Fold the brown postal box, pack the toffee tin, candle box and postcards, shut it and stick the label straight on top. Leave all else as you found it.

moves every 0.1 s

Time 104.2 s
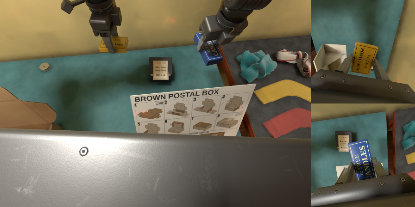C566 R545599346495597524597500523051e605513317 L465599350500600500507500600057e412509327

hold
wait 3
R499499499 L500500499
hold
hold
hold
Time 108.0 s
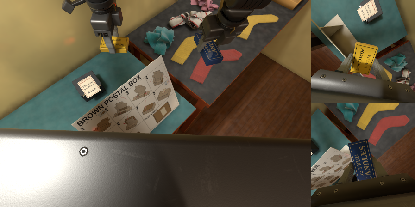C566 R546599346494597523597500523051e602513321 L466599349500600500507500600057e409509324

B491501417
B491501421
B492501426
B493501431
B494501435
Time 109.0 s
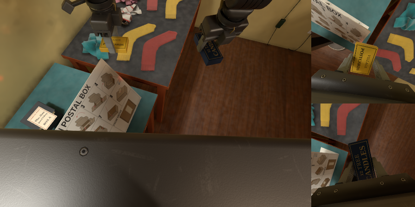C566 R545599346494597524597500523051e604513319 L465599350500600500507500600057e411509326

R498500501 L498500500 B499500485
R498500501 L498500500 B499500494
B495500499
B488500501
B479500501
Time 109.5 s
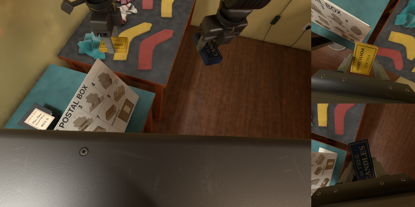C566 R545599346494597523597500523051e605513317 L465599349500600500507500600057e412508326

B470500502
B461500502
B455500502
B448500502
B443500502
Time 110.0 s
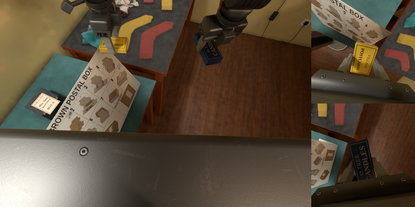C566 R545599346494597523597500523051e605513320 L465599349500600500507500600057e412509329

B436500502
B432500502
B430500502
B427500502
B426500502
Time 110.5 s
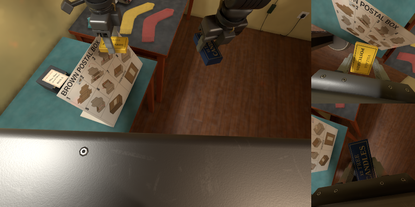C566 R545599346494597524597500523051e605513321 L465599349500600500507500600057e412509331

B426500502
B425500501
B427500501
B432500501
B435500502
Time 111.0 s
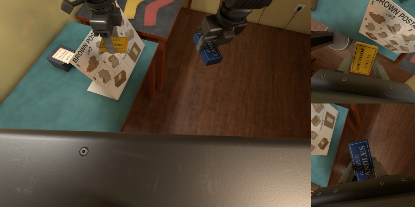C566 R545599346494597524597500523051e605513322 L465598350500600500507500600057e412509331

B441500501
B446500501
B452500501
L500500501 B459500501
B467500501
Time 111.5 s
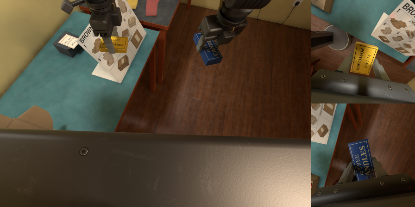C566 R545599346494597524597500523051e605513320 L465599350500600500507500600057e412509329

B475500500
B483500500
hold
B498500503
B501500509
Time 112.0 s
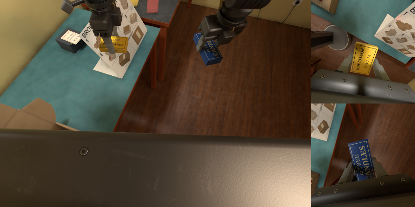C566 R545599346494597524597500523051e605513317 L465599349500600500507500600057e412509327

B500500518
B500500527
R498499499 L498499498 B500500536
L497499498 B500500545
R498499500 B500500553
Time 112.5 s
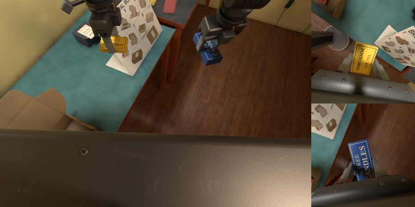C566 R545599347494597524597500523051e607513316 L465599349500600500507500600057e414509329

B500500559
R498499500 B500500564
B500500571
L499499498 B500500577
R499499499500499500500 B500500581
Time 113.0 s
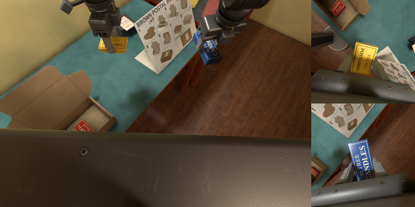C566 R545599346494597523597500523051e607513314 L464599349500600500507500600057e414509329

B500500582
B500500584
B500500587
B499500587
B499500586
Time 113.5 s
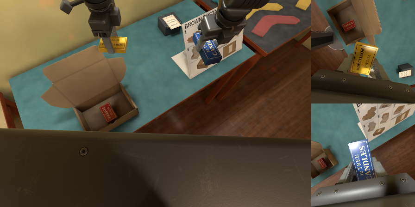C566 R545599346494597523597500524051e608513314 L464599349500600500507500600057e414509329

B500500587
B500500583
B500500581
B500500575
B500500570
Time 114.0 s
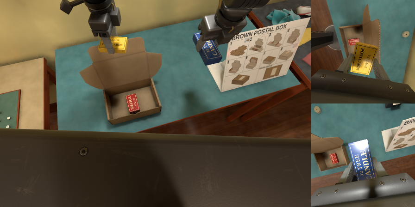C566 R545599346494597523597500524051e607513315 L465599349500600500507500600057e414509328

B500500565
B500500558
B500500551
L501500500 B500500544
R501500499 B500500535
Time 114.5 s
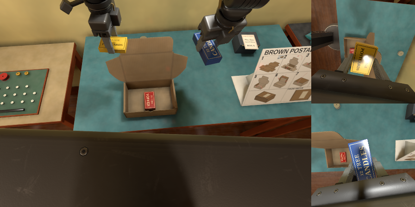C566 R545599346494597523597500524051e606513316 L465599349500600500507500600057e413509328

R502500499 L502499500 B500500527
B500500518
R502499499 B500500510
R502499499500501500500 L502500500
hold
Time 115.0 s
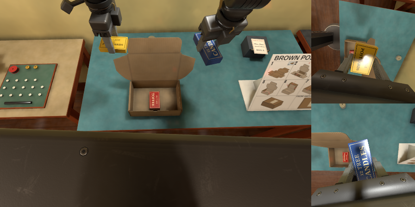C566 R545599346494597523597500523051e605513317 L465599349500600500507500600057e412509327

hold
hold
hold
R494512498500501500500 L494510495500508500500
R488525496500503500500 L489522490500517500500
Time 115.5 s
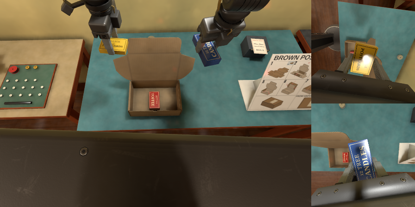C566 R544602346495597523597500522051e604514318 L464601348500600500513500599057e411509327

R483538493500504500500 L483535485500526500500
R480544493500505500500 L480542483500531500500
R479547493500505500500 L477546481500533500500
R478548492500505500500 L477547480500535500500e481526502
R479547492501505500500e469534515 L478546480500535500500e485527502
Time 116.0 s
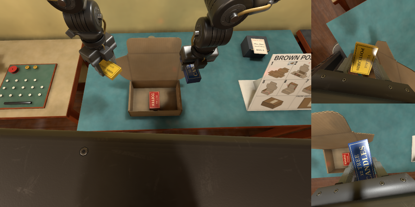C566 R534624342497597523599500514051e592529327 L454623339500600500563500578057e403521328

R479547492501505500500e469535513 L478546480500535500500e484530501
R479548492500505500500e471537510 L478547479500536500500
R479548492500505500500e471540507 L477547480500535500500e477543497
R479547492500505500500e472539505 L478546480500534500500e478543495
R480545492500505500500 L479544481500533500500e477545492
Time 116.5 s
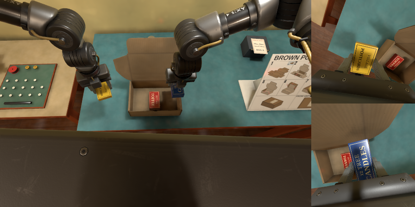C566 R523649339499597524600500505051e577548332 L443647329500600500596500528057e394540328

R482539493501504500500 L482537484500529500500e479539490
R486532494501503500500 L486529487500523500500
R492518497 L492515493500512500500
R498507498500501501500 L498506497500505500500
L501500500
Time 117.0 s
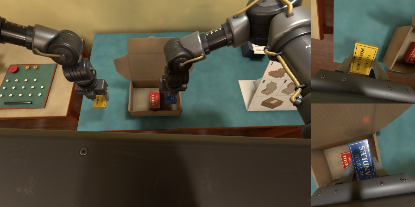C566 R519660337500597524600500501051e569560332 L438657325500600500600500501057e388552325

hold
R500499500
hold
hold
R500499501
